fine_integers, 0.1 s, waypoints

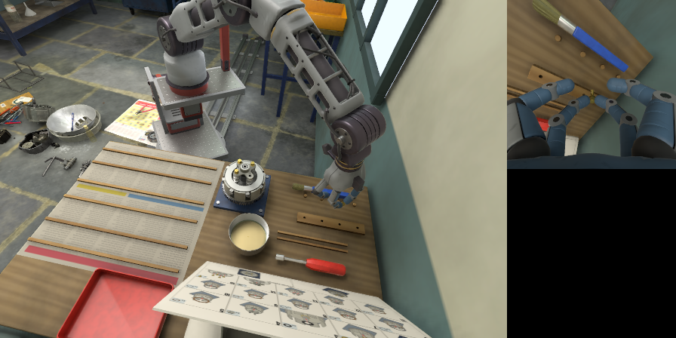R 1006 220 75, 6 18 -98, 1 98 18, 42, tips 18 -30 131, 18 28 130, -18 12 146, -18 -10 146. Camera 1223 -175 626, -56 31 -77, 43 90 5
100591,22049,7524,219,30703,2740,4208,1847,-2976,13103,1842,2832,13005,-1842,1206,14592,-1842,-1014,14630

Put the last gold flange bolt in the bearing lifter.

98461,18546,9551,7576,30817,2189,4326,1847,-2953,13098,1842,2819,13010,-1842,626,14384,-1842,-400,14377
